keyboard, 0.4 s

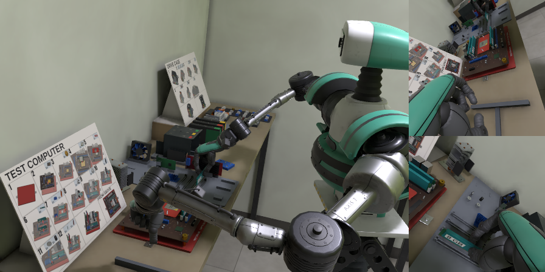R 56 667 1396, -6 100 1, -94 -6 32, 0, tips 15 39 124, 24 54 125, 6 55 125, -10 42 57, -20 39 54. L -68 598 866, 1 100 0, 15 0 -99, 8, tips 18 -30 107, 18 -64 108, 7 -44 74, -10 -41 66, -22 -39 60. Base. Camera 1565, 3 35 94, 100 -10 0

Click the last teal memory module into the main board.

R> d21 r13 s79 l1 x1 L> x1
